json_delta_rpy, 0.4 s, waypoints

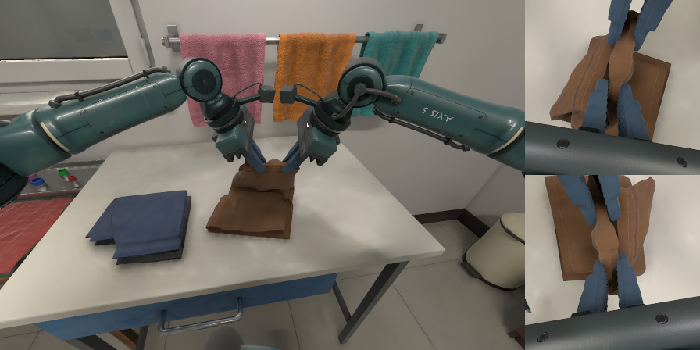R 483 -129 931, 27 41 -87, 96 -20 20, 12. L 497 -68 931, 8 -48 -87, -96 21 -20, 12. Base. Camera 115 -13 1189, 79 -12 -60, -15 -99 0

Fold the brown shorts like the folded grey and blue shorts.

{"right": {"position": {"x": -36.1, "y": 7.6, "z": -21.2}, "rotation": {"roll": -1.3, "pitch": -5.2, "yaw": -0.4}, "grip": 0.05}, "left": {"position": {"x": -36.7, "y": 7.9, "z": -21.4}, "rotation": {"roll": -1.3, "pitch": -5.1, "yaw": 0.2}, "grip": 0.06}, "base": {"forward": -0.2, "left": 0.1, "turn_left": 0.0}}
